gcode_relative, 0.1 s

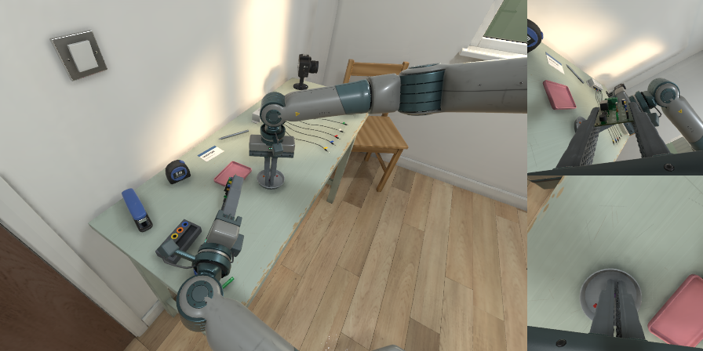R 729 -280 816, 0 0 -100, 86 50 0, 4. L 716 -83 959, 42 -91 0, -31 -14 94, 44. Camera 453 230 1390, 37 -62 -69, -85 -53 3

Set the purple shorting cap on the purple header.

T1 G91 G1 X0.0 Y0.0 Z5.9 A0.0 B0.0 C0.0 S0.0
T2 G91 G1 X0.0 Y0.0 Z0.0 A0.0 B0.0 C0.0 S34.4
